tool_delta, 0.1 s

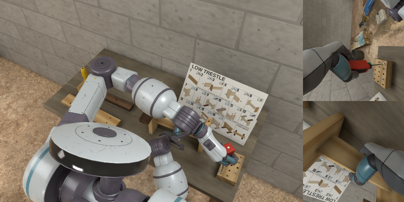R 112 1123 807, 44 -16 88, 7 99 15, 25, tips 22 28 150, 30 81 151, 6 66 151. L 268 986 531, 63 72 28, -41 0 91, 35, tips 22 -29 153, 29 -85 154, 6 -84 154. Base. Camera 1222, -3 77 64, 100 4 0

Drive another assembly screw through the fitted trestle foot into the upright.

R500499500500500499485t504543486i500484497m501491497 L498499498500500500485t504450479i500533488m501517492
